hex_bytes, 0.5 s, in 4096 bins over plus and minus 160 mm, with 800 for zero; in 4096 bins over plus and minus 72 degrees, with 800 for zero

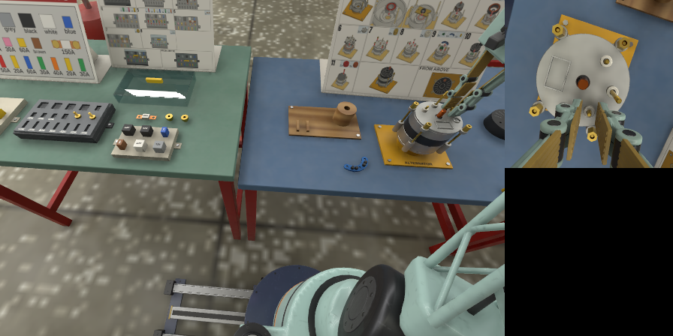R 599 471 510, 1 100 0, -10 0 100, 21. Base. Camera 1443, 0 85 53, 100 0 0

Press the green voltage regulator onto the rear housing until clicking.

7587D963580B7FF7E3B39800800800
